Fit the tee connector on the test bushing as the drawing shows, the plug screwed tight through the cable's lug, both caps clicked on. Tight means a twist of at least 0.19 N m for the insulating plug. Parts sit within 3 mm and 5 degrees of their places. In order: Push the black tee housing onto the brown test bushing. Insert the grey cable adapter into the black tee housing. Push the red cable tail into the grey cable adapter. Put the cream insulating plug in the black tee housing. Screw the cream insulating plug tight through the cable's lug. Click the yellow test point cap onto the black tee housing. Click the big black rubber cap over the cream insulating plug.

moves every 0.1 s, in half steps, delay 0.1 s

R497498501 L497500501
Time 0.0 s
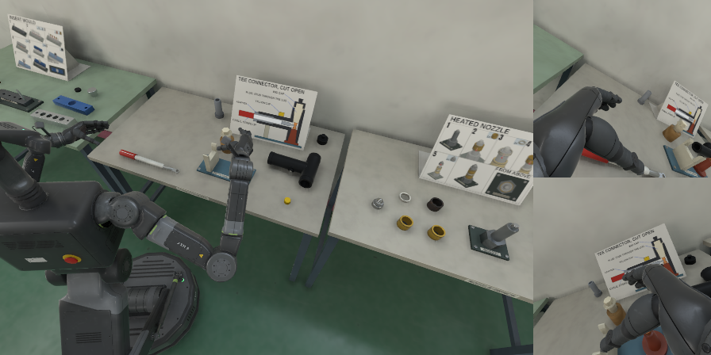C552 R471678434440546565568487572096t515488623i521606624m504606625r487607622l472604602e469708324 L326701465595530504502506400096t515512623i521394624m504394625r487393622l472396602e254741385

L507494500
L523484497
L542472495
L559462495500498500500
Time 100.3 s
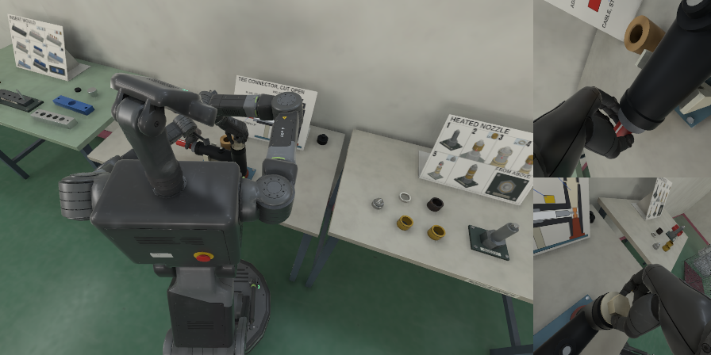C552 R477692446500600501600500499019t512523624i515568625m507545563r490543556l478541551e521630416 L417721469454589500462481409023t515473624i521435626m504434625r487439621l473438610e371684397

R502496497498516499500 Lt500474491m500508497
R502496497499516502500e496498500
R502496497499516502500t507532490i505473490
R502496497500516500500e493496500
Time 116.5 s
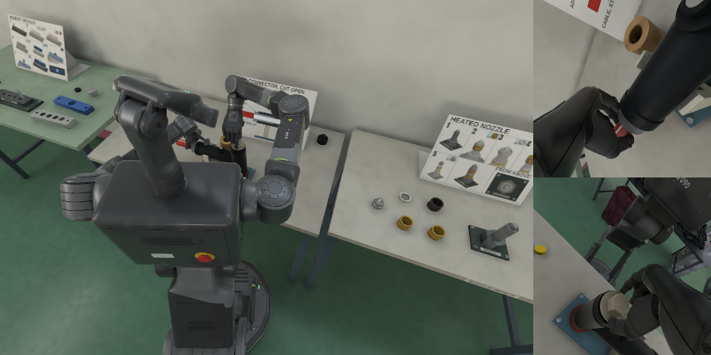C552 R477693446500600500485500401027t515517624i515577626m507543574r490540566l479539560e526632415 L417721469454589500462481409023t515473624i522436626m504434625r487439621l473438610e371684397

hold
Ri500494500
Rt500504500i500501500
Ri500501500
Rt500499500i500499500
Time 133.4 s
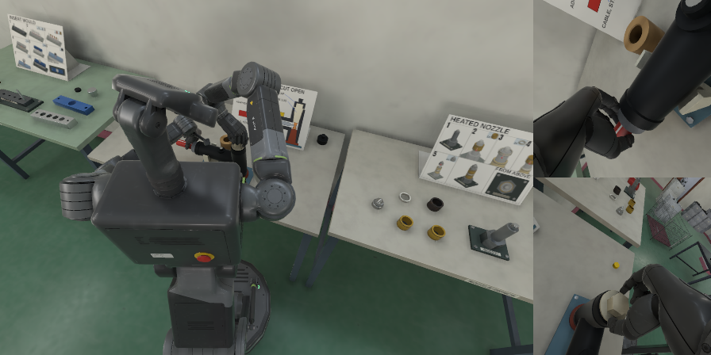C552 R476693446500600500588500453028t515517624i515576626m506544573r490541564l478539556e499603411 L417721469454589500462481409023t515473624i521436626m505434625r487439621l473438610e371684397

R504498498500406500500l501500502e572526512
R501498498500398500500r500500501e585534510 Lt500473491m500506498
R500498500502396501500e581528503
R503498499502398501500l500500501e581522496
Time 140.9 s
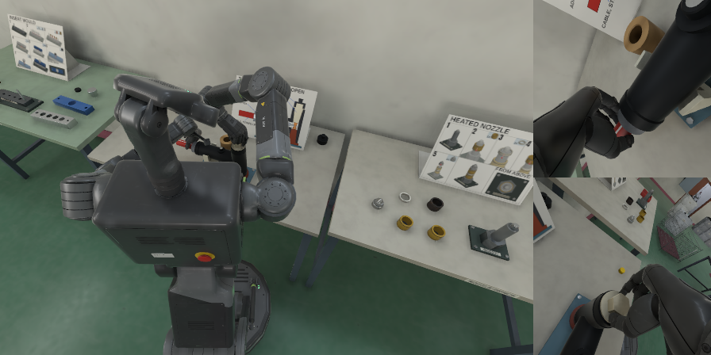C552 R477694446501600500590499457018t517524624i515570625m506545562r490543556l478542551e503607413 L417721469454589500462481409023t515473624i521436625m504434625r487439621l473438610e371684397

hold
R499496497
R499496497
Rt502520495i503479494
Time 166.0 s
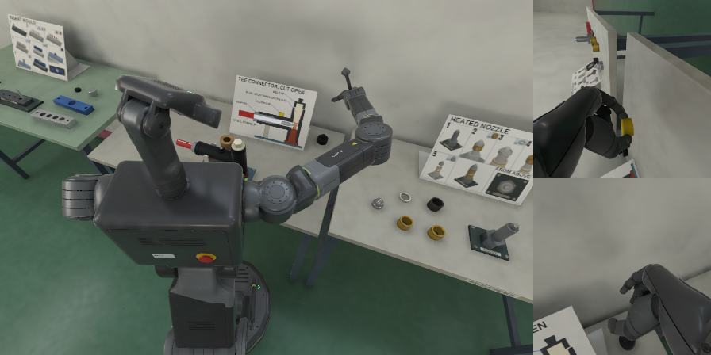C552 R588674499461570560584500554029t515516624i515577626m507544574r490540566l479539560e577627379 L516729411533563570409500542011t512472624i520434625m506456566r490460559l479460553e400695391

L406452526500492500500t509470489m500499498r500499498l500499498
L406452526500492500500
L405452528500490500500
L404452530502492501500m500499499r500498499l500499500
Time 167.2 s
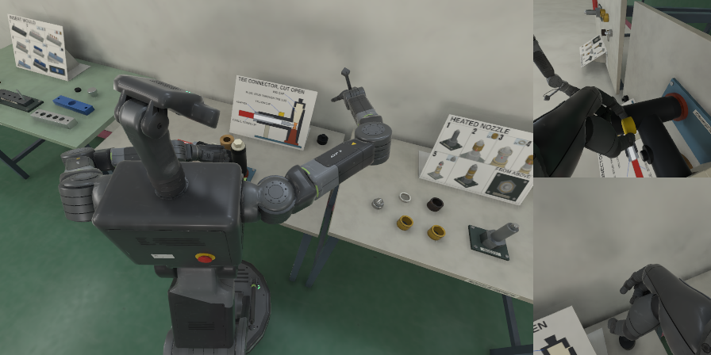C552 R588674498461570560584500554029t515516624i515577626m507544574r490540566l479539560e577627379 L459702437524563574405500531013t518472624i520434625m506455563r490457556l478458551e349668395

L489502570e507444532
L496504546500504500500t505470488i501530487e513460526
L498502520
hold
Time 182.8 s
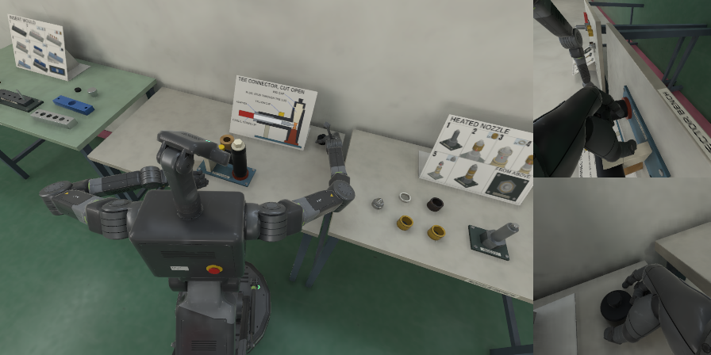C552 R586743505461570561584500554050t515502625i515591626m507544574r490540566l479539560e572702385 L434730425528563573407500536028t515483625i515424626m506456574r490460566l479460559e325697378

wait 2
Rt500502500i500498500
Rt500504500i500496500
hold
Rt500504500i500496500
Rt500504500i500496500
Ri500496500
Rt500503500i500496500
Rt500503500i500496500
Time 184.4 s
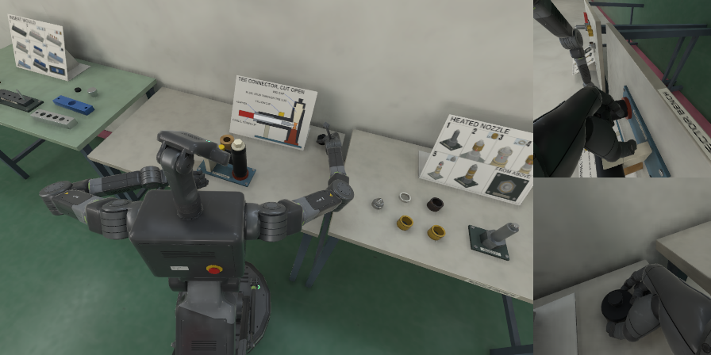C552 R586744505462570561584500554035t515511624i515579625m507544573r490540565l478539558e572703385 L434730425528563573407500536028t515483625i515424626m506456574r490460566l479460559e325697378

R496454495502498501500t502534492i503468491m500500497r500500497l501501498
R485430482502492501500i504468492m500500497l500500498
R472416468501484498500m500500497r500500497l500500498
R459412455501476498500m500500497r500500497l500500498e539458453
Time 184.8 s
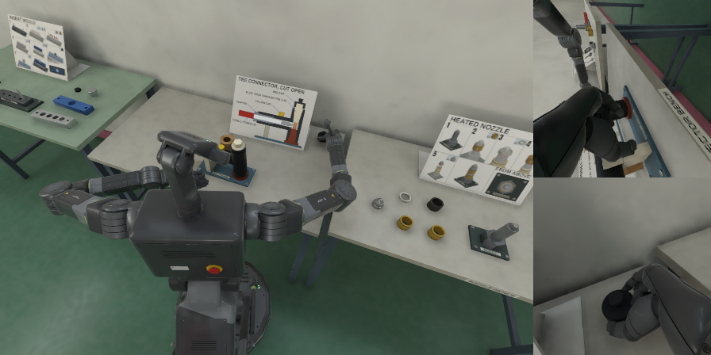C552 R584736504460569560583500555034t515512624i513579625m507544569r490540561l479540555e574700383 L434730425528563573407500536028t515483625i515424626m506456574r490460566l479460559e325697378

R449418445500472500500
R441422443499470502500t502532493i505467491m500500497r500501498l500501498
R434426446499470502500
R428428449500472500500
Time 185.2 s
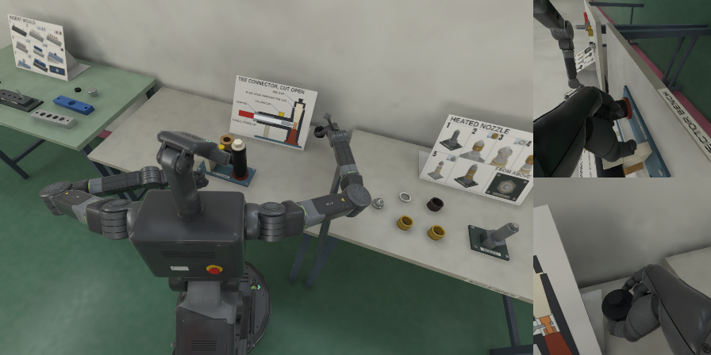C552 R574719494450569552572499570034t515513624i514579625m507544565r490540559l479540553e582692372 L434730425528563573407500536028t515483625i515424626m506456574r490460566l479460559e325697378

R421432452500472500500t501532493m500501498r499501498l500501499
R416432453500474500500
R412436456500476500500
R411438458500478500500r500502499l500501499
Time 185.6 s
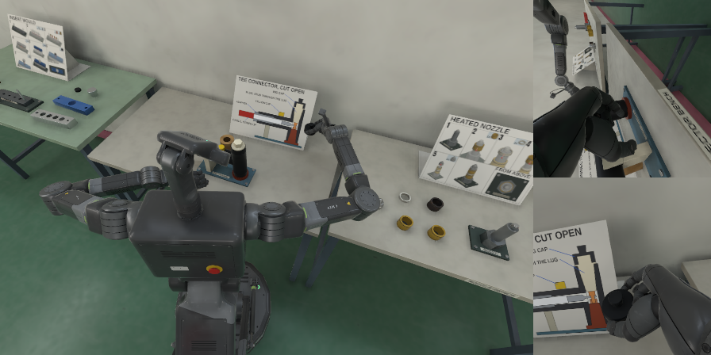C552 R558705483441569542557499582034t514513624i515579625m507545563r490541557l478541552e585686366 L434730425528563573407500536028t515483625i515424626m506456574r490460566l479460559e325697378

R409440461499478502500
R409442461499480502500
R407444462500480500500e497490512
R407450462500480500500e495490520
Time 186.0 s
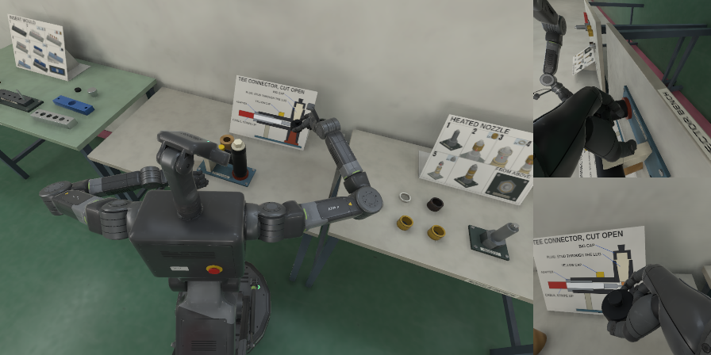C552 R539693474436569532544499590034t514513624i515579625m507545562r490543556l478542551e586684366 L434730425528563573407500536028t515483625i515424626m506456574r490460566l479460559e325697378

R404454463500480500500
R403460460500482500500
R404464458500482500500
R401474456499482502500
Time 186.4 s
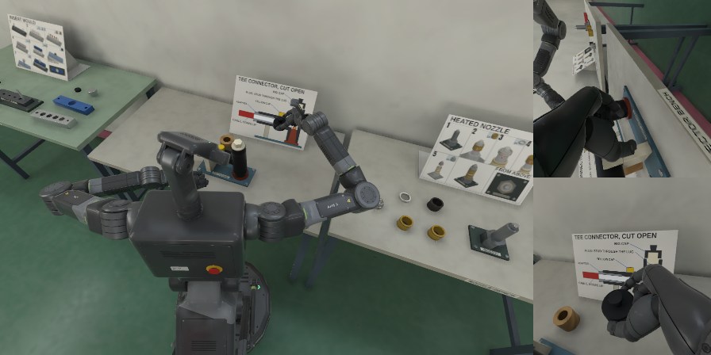C552 R519683466432570524532499595034t514513624i515579625m507545562r490543556l478542551e584683371 L434730425528563573407500536028t515483625i515424626m506456574r490460566l479460559e324698378

R399480455499484502500
R398490452500484500500
R401500452500484500500
R407510453500486500500t503532493e477504540
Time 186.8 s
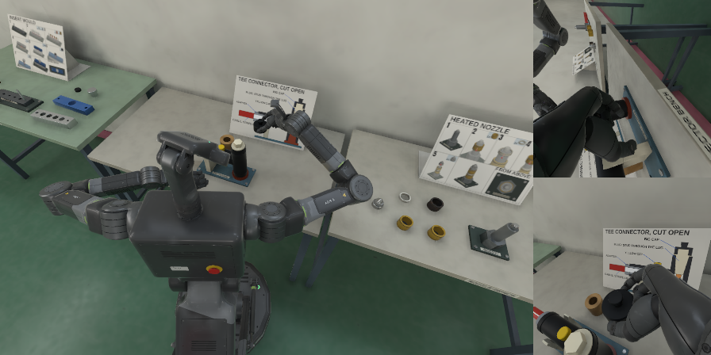C552 R498679456430569515520499598034t514513624i515579625m507545562r490543556l478542551e580684380 L434730425528563573407500536028t515483625i515424626m506456574r490460566l479460559e324698378

R416512458500488500500e479504536
R432512465500490500500
R457512475500494500500
R479508485
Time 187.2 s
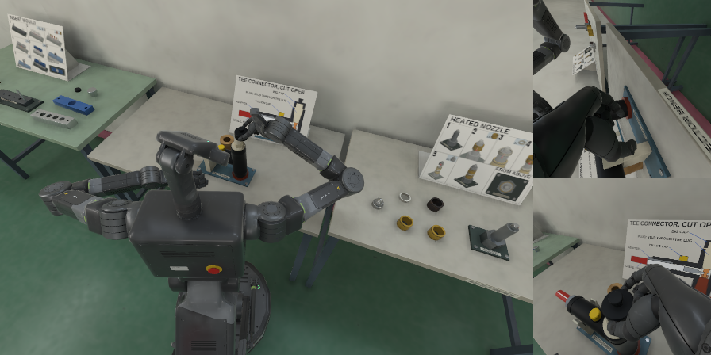C552 R480682448429570509512499599034t514513624i515579625m507545562r490543556l478542551e575685388 L434730425528563573407500536028t515483625i515424626m506456574r490460566l479460559e325697378

hold
hold
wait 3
R501500498
hold
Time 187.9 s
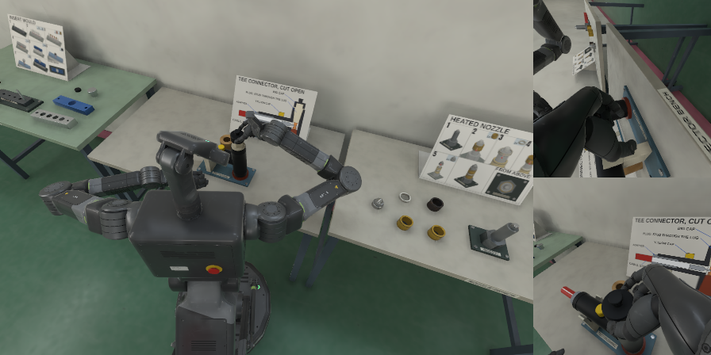C552 R477683446429570508511499599034t514513624i515579625m507545562r490543556l478542551e574685389 L434730425528563573407500536028t515483625i515424626m506456574r490460566l479460559e325697378

hold
hold
R500506500497500501500
R501516503496500502500
R501518503
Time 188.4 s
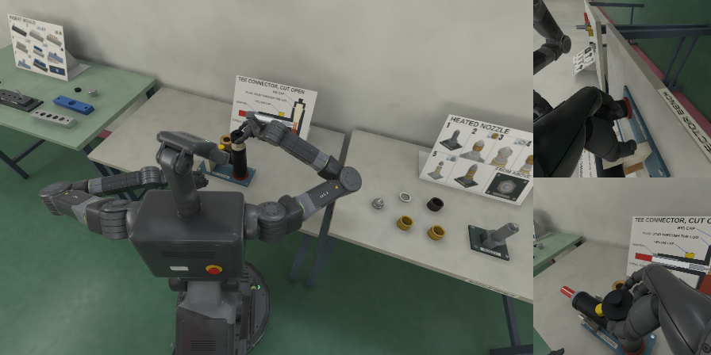C552 R477684446428569508511500599034t514513624i515579625m507545562r490543556l478542551e575686389 L434730425528563573407500536028t515483625i515424626m506456574r490460566l479460559e325697378

R500516500
R499514497
R499510497
R500506500
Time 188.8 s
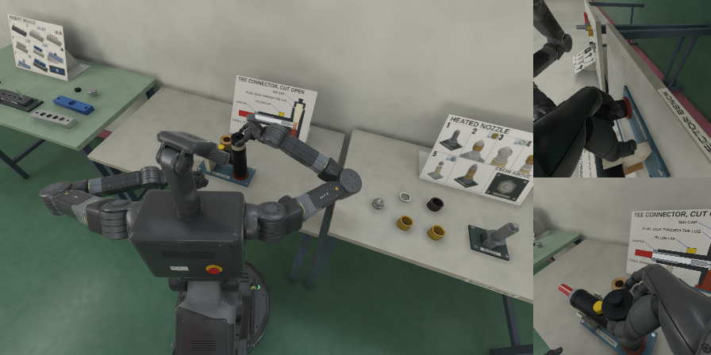C552 R477688446428569507511501599034t514513624i515579625m507545562r490543556l478542551e575688387 L434730425528563573407500536028t515483625i515424626m506456574r490460566l479460559e325697378

R500502500
hold
hold
R499506497
R499516497
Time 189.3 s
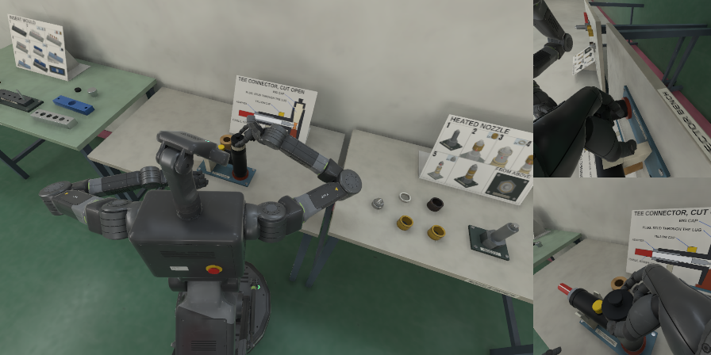C552 R477689446428569507511501599034t514513624i515579625m507545562r490543556l478542551e575688387 L434730425528563573407500536028t515483625i515424626m506456574r490460566l479460559e325697378

R501520498
R503516499t504532492
R503514499
R501518498498500499500
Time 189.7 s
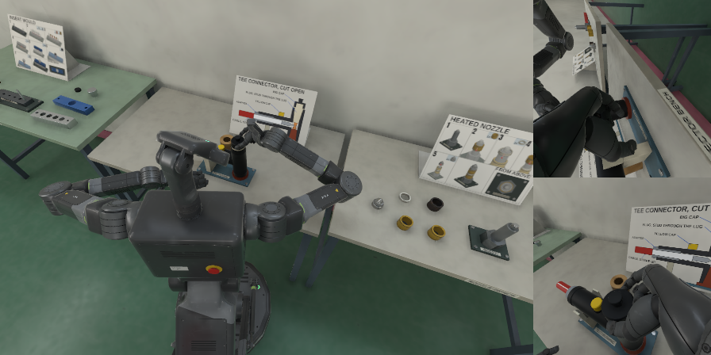C552 R477692446428569507511501599034t516512624i516579625m507545562r490543556l478542551e576690386 L434730425528563573407500536028t515483625i515424626m506456574r490460566l479460559e325697378

R501522498
R501524498t499533493
hold
hold
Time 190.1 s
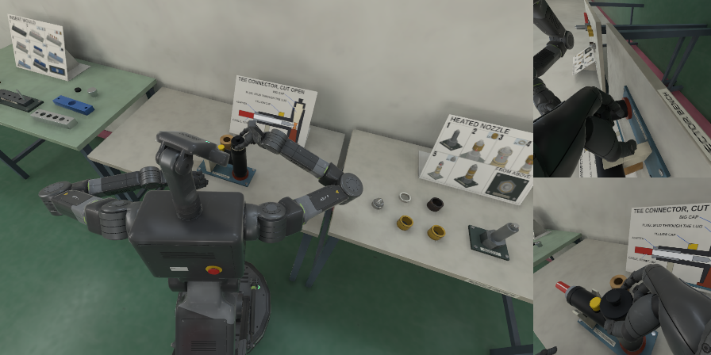C552 R478693446427568508510500599034t519512624i517579625m507545562r490543556l478542551e576690385 L434730424528563573407500536028t515483625i515424626m506456574r490460566l479460559e325697378

R498516499
R498510499
R498506499
R498500499
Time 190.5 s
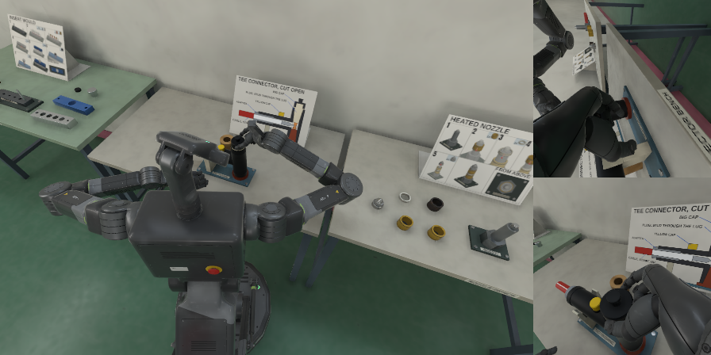C552 R478693446427568508510500599034t518512624i517578625m507545562r490543556l478542551e576690385 L434730424528563573407500536028t515483625i515424626m506456574r490460566l479460559e325698378

R498496499
R498494499
R498494499t502533493
hold
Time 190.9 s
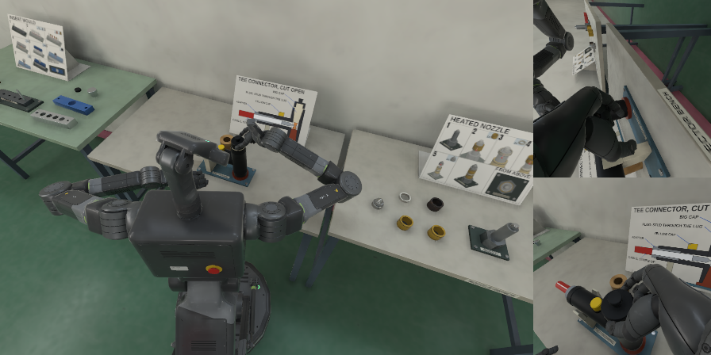C552 R477693446428569507511501599034t516512624i515578625m507545562r490543556l478542551e575690386 L434730425528563573407500536028t515483625i515424626m506456574r490460566l479460559e325698378

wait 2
Rt503526496i502476495
Rt501509499i501492499
Rt500499500i500501500
Rt500499500
Rt500498500i500501500
Ri500502500
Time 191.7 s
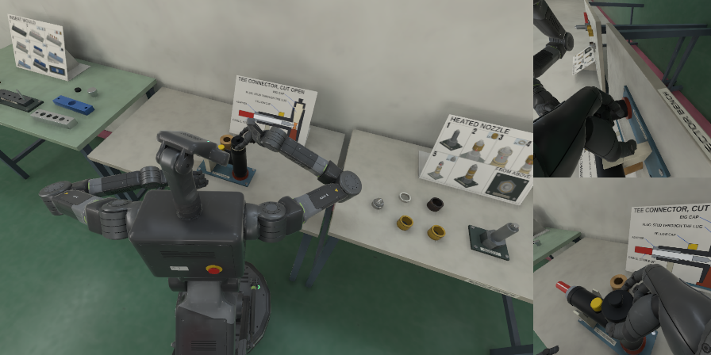C552 R477692446428569507511501599038t515509624i515581625m507545562r490543556l478542551e575690386 L434730425528563573407500536028t515483625i515424626m506456574r490460566l479460559e325697378

Rt501495500i501505500m500499502r500499501l500499501
Rt500492500i500511500m500499506r500499502l501498505
Rt500493500i500509500m500499508r500498506l500498503
Rt500497500m500499507r500499504l501498505
R501496498m500500506r500498504l500500503
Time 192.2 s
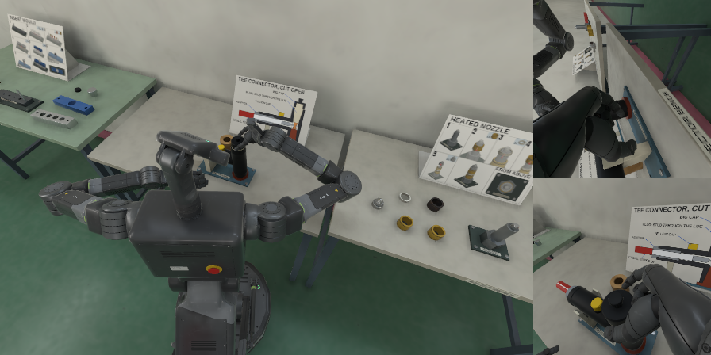C552 R477692446428569507511502599049t515502624i515590625m507544568r490541558l478540554e575690386 L434730425528563573407500536028t515483625i515424626m506456574r490460566l479460559e325697378

R501482498r500498503
R501464498r500499503l500500502
R501444498
R504426498r500500502
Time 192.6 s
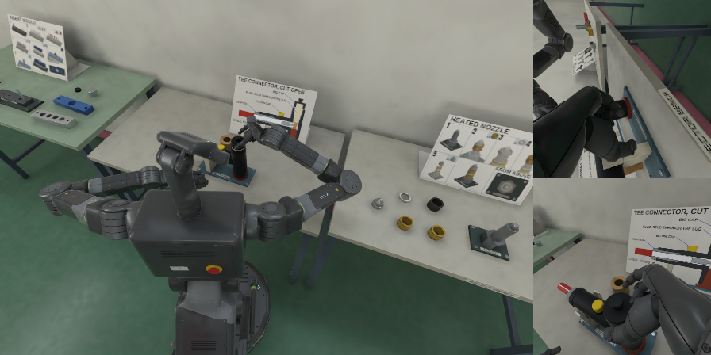C552 R478689446428569507511502599050t515502624i515591625m507543574r490539563l478540557e575688387 L434730425528563573407500536028t515483625i515424626m506456574r490460566l479460559e325697378

R514414496r500500502l501500501e496456514
R524408495503500499500
R526412494r500501501
R525422493l500499501
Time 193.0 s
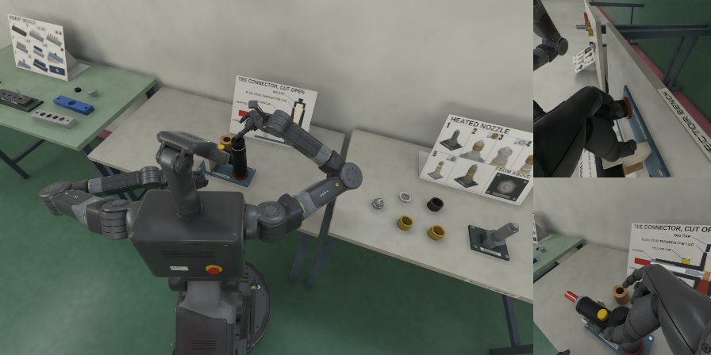C552 R480672446428569507511501599050t515502624i515591625m507544574r490539566l479540559e574680390 L434730425528563573407500536028t515483625i515424626m506456574r490460566l479460559e325698378

R518440497501500498500
R513458498
R505476499
hold
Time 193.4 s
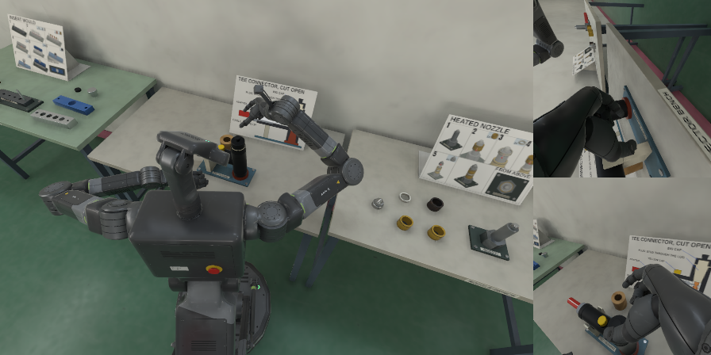C552 R484659445429570508511500599050t515502624i515591625m507544574r490540566l479539560e573674392 L434730425528563573407500536028t515483625i515424626m506456574r490460566l479460559e324698378

hold
hold
L493496512501506505500
L483494525503512511500
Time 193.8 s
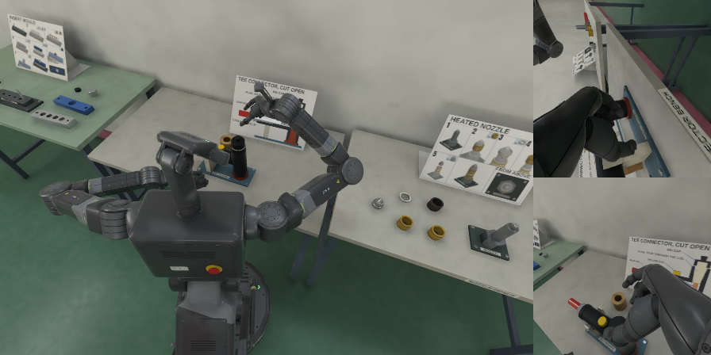C552 R485658445429570508511500599050t515502624i515591625m507544574r490540566l479539560e573674392 L434730425528563572407500536028t515483625i515424626m506456574r490460566l479460559e324698378

L474490540505516515500
L468488551507520520500
L464486553508524523500
L467486548508526526500
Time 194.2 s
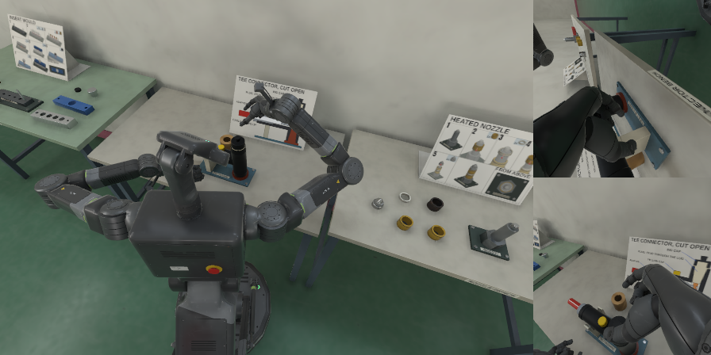C552 R485658445429570508511500599050t515502624i515591625m507544574r490540566l479539560e573674392 L428728434529563572413486547028t515483625i515424626m506456574r490460566l479460559e324691381

L470484540510526527500
L473482535511524525500
L474482529511524525500
L478482522513524526500
